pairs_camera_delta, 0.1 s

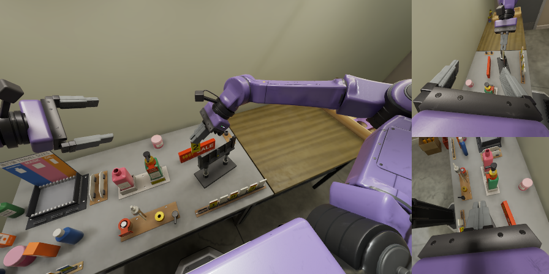R -34 6 540, -62 65 43, -34 -72 60, 4. L -261 -42 396, 66 -19 73, 47 86 -19, 94. Base. Camera 1556, 0 -64 -76

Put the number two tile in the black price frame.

R: position x=+24 y=+0 z=+5 rotation rx=-0.1 ry=-7.9 rz=-9.4 grip=-4 | L: position x=-1 y=+0 z=+0 rotation rx=-0.1 ry=+0.1 rz=+0.0 | base forward=+0 left=+0 turn_left=+0.0
